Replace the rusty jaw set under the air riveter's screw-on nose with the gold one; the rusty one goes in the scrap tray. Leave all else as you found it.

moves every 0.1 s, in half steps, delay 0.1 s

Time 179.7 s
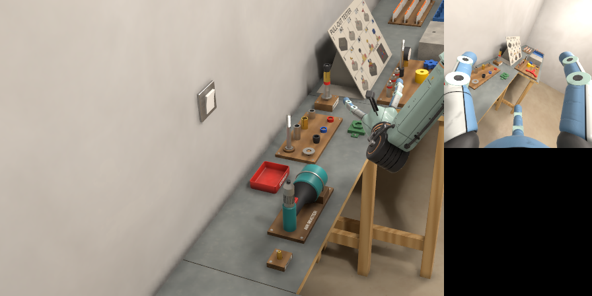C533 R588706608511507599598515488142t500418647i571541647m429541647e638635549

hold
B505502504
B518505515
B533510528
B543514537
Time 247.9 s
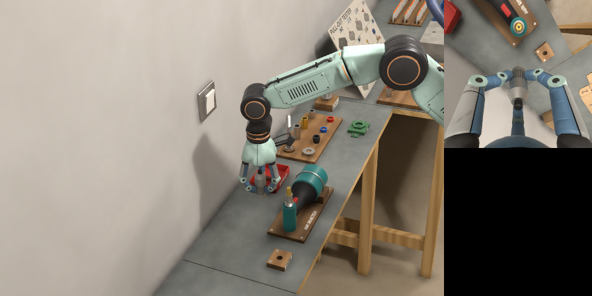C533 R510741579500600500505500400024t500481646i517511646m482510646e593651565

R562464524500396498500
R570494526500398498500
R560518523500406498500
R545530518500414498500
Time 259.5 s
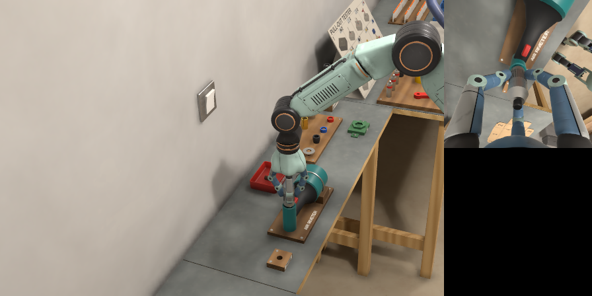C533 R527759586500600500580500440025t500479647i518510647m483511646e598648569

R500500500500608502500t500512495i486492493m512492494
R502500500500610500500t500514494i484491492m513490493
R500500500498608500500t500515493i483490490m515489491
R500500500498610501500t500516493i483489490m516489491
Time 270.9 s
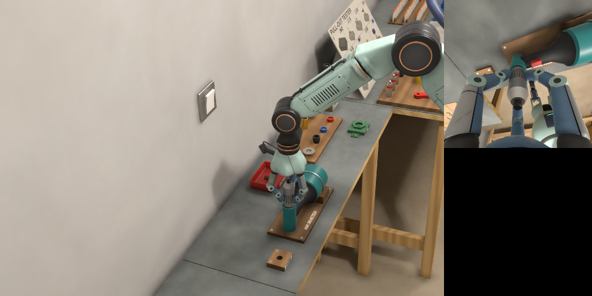C533 R527759586500600500594500535030t500477647i519513646m479511647e598648569

R500500500500390500500t500499499m499501500
R500500500502390500500
R500500500502388500500
R500500500500390498500
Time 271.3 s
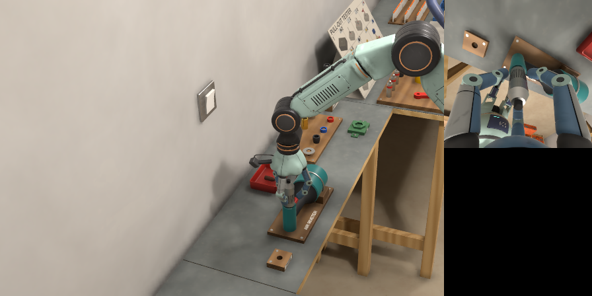C533 R527759586499600500528500596037t500473646i523514646m477513647e598647569

R500500500500392498500
R500500500500390498500
R500500500500390500500
R500500500500388500500
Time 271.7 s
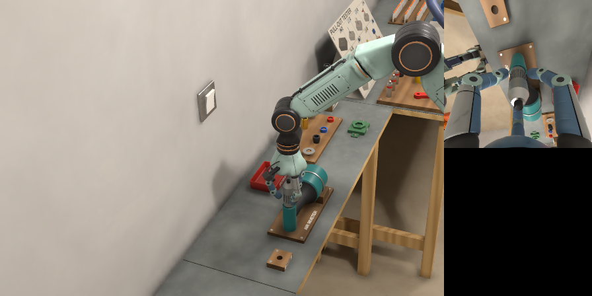C533 R527759586500600500448500586037t500473646i523514646m477513647e598648569

R500500500500390498500
R500500500502392499500
R500500500500390500500
R500500500500390500500
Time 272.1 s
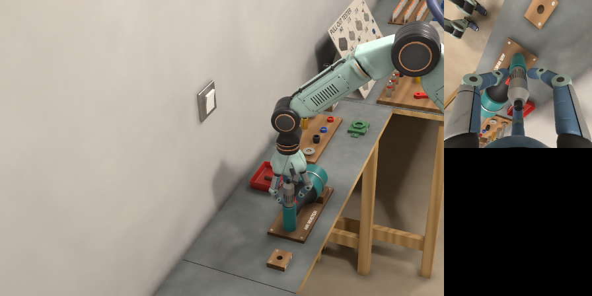C533 R527759586500600500402500519037t500473646i523514646m477513647e598648569

R500500500500390498500
R500500500502390499500
R500500500502390500500
R500500500500390500500
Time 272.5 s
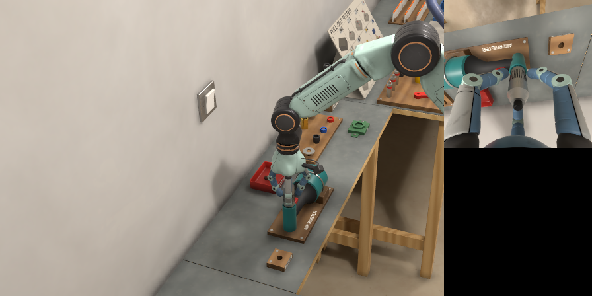C533 R527759586500600500414500449037t500473646i523514646m477513647e598648569

R500500500500390498500
R500500500500390498500
R500500500500390500500
R500500500502388500500
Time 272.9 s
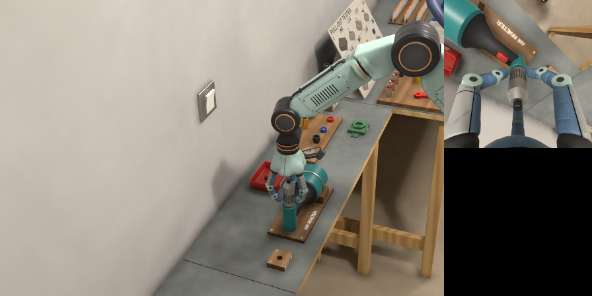C533 R527759586500600500479500402037t500473646i523514646m477513647e598648569

R500500500502390500500
R500500498500392498500
R500500500500394498500
R500500500500406500500
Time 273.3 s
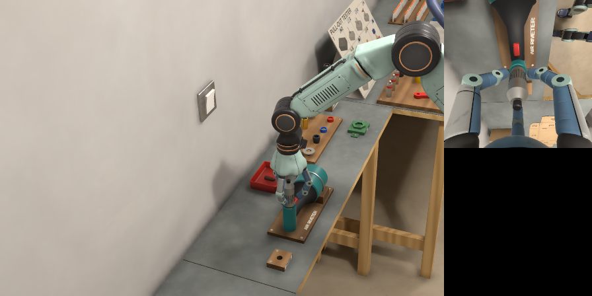C533 R528759586500600500558500419037t500473646i523514646m477513647e598648569

R500500500500428500500
R500500500502462500500
hold
R500500500500498500500
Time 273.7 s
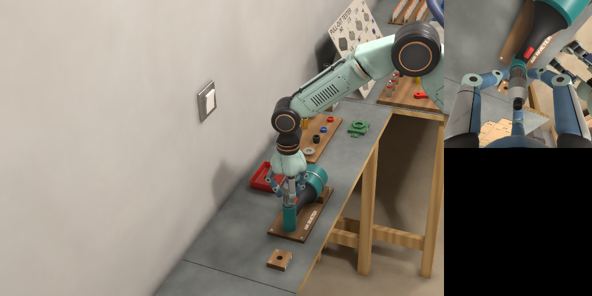C533 R527759586500600500591500460037t500473646i523514646m477513647e598648569

hold
hold
Rt500504500i496497500m505497500
hold
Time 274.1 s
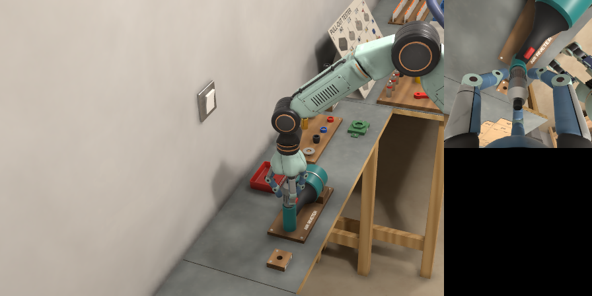C533 R527759586500600500592500461036t500474646i522513646m478513647e598648569

R500498500500502500500t500504500m505497500
Rt500504500i496498500m505497499
Rt500504500i496498500m503499499
R500500500500506500500t500499500i498499500m501500499
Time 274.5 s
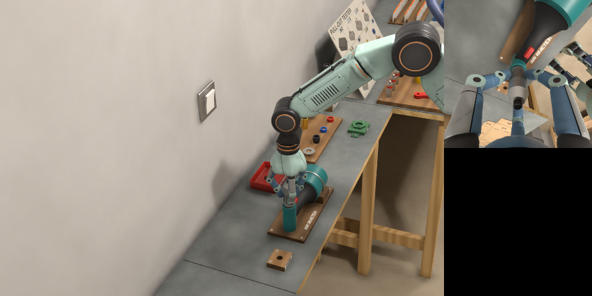C533 R527759586500600500592500460027t500478647i519511647m482510647e598648569

R500500500500528500500t500505498i493496497m508495497
R500500500500556500500t500510495i488493493m514491493
R500500500500582502500t500511496i487493493m515490493
R500500500500600502500t500510496
